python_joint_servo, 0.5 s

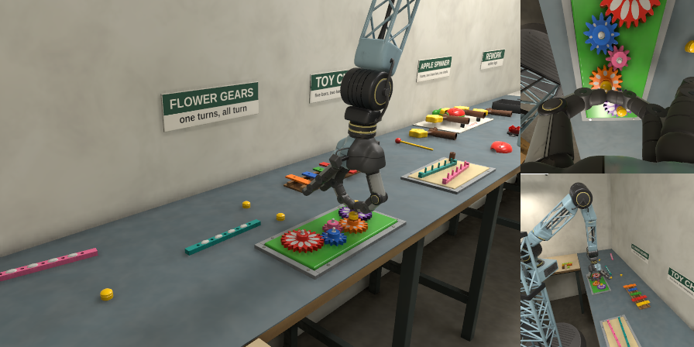R joints 74 46 30 133 98 -22 -92, 376 -340 63, 1 -3 -100, 51 -86 3, 0, tips 0 -13 158, 30 123 159, 0 8 160, -30 119 162. Torso joints 587. Base. Camera 765 534 478, -18 -93 -33, -98 19 0
arm.servo_j([1.284, 0.809, 0.521, 2.313, 1.707, -0.381, -1.600])
arm.gripper.move(0.000)
arm.move_thumb(0.000, -0.013, 0.158)
arm.move_index(0.030, 0.123, 0.159)
arm.move_middle(0.000, 0.008, 0.160)
arm.move_ring(-0.030, 0.119, 0.162)
torso.move(0.587)
base.move(0.000, 0.000, 0.000)

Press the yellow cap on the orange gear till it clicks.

arm.servo_j([1.262, 0.835, 0.494, 2.304, 1.650, -0.369, -1.547])
arm.move_thumb(0.000, -0.011, 0.156)
arm.move_index(0.030, 0.118, 0.163)
arm.move_middle(0.000, 0.004, 0.158)
arm.move_ring(-0.030, 0.119, 0.161)
